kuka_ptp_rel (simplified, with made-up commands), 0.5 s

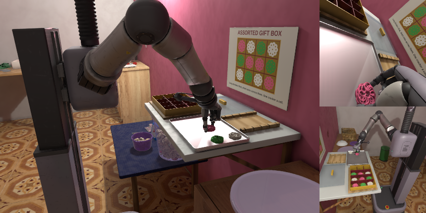R joints 148 51 11 127 -90 -14 19, 434 -155 34, 0 0 -100, 76 65 0, 24, tips 13 13 105, 12 64 105, 5 36 58, -8 34 52. Torso joints 700. Base. Camera 102 -879 382, 20 93 -32, 97 -22 -4

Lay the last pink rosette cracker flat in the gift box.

PTP_REL {A1 1.05, A2 -12.25, A3 8.32, A4 7.15, A5 -13.75, A6 1.65, A7 28.01}
GRIP(9.5)
